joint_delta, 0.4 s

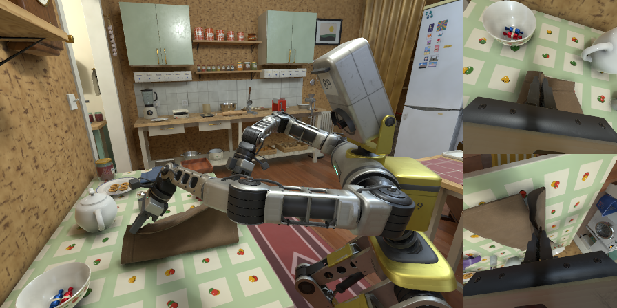R joints 110 19 -95 101 -86 57 -131, 451 76 911, 30 47 -83, -62 76 20, 4. L joints 98 21 -104 54 63 -71 74, 702 254 854, 54 37 -75, 56 -83 0, 4. Torso joints 237. Base. Camera 241 716 1268, 28 -91 -31, -96 -28 -4

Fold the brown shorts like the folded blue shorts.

R488444514456511501469502 L508588502581482475526496 B500500458
